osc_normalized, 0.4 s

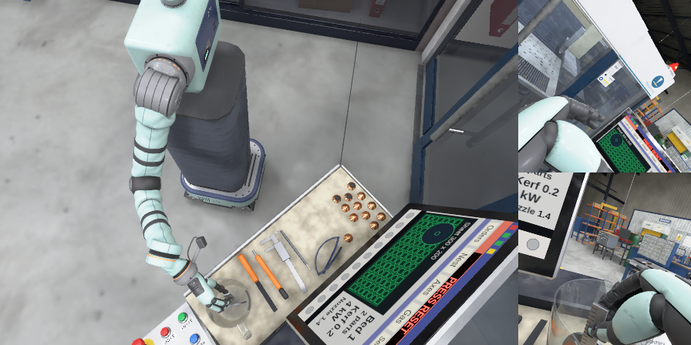R 267 -679 137, 57 6 -82, 50 -82 29, 9, tips 12 32 105, 18 55 106, 3 53 105. L 333 86 498, 6 -100 8, -99 -5 14, 81, tips 13 10 103, 18 -89 104, 3 -89 105. Camera 357 -670 1111, -7 33 -94, 98 21 0

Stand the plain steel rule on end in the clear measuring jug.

[0.000, 0.000, 0.000, 0.000, 0.000, 0.000, 0.65, 0.000, 0.000, 0.000, 0.000, 0.023, 0.000, -0.001, 0.030, 0.000, 0.000, 0.000, 0.000, 0.000, 0.000, 0.000, -1.00, 0.000, 0.000, 0.000, 0.000, 0.000, 0.000, 0.000, 0.000, 0.000]
